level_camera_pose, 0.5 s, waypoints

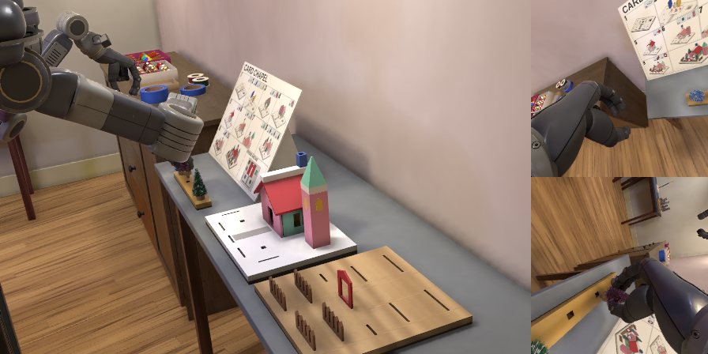R -273 580 1527, 29 88 36, -78 0 63, 22, tips 15 27 124, 24 64 126, 7 63 125, -10 41 61, -22 40 55. L -433 412 1686, 0 100 0, -70 0 -72, 28, tips 15 -25 124, 24 -68 125, 6 -68 125, -10 -40 66, -21 -39 59. Base. Camera 635, -4 39 92, 100 9 0
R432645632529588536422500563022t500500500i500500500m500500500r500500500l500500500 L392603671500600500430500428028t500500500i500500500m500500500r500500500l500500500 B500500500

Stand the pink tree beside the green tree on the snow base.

R432641631530588536423500563008t500504499i500497499m500499499l500500501 Lt500499500i500501500m500501500
